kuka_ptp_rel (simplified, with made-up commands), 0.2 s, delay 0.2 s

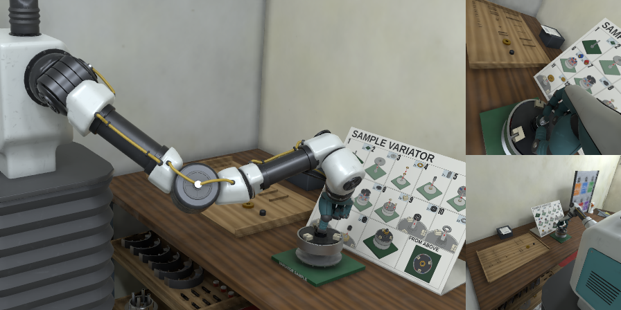R joints 37 39 67 67 -89 -48, 525 -438 94, -7 12 -99, 75 66 2, 9, tips 18 29 107, 18 63 108, 6 44 67, -10 41 60, -21 40 54. Torso joints 398. Base. Camera -520 -1460 761, 57 76 -32, 81 -59 4

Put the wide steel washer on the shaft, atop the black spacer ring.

PTP_REL {A1 0.12, A2 0.00, A3 -0.12, A4 -0.03, A5 -0.06, A6 -0.05}
GRIP(7.0)
SET_thumb({thumb_x -0.1, thumb_y -0.8, thumb_z 1.5})
SET_index({index_x -0.9, index_y 3.6, index_z 1.8})
